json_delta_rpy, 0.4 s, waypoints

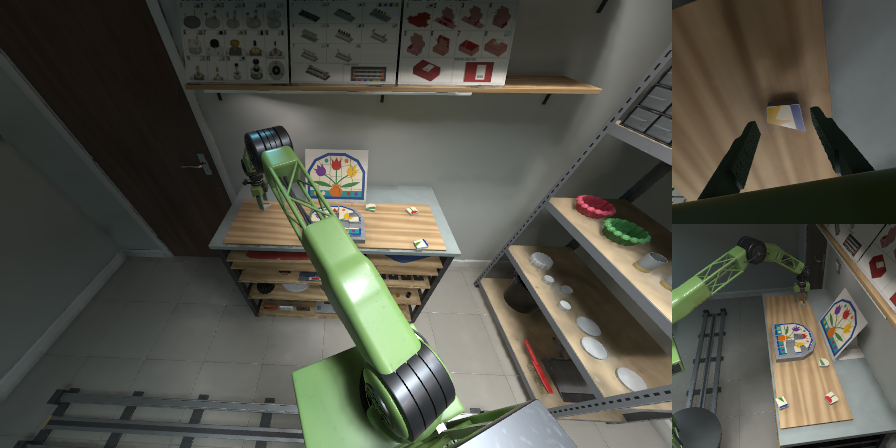R 1085 213 925, 0 0 -100, 93 -38 0, 67. Base. Camera 17 167 1740, 67 -24 -70, -34 -94 0

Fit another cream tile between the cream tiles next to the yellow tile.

{"arm": {"position": {"x": -0.3, "y": 0.0, "z": -15.8}, "grip": 0.55}, "base": {"forward": 0.1, "left": 0.1, "turn_left": 0.0}}
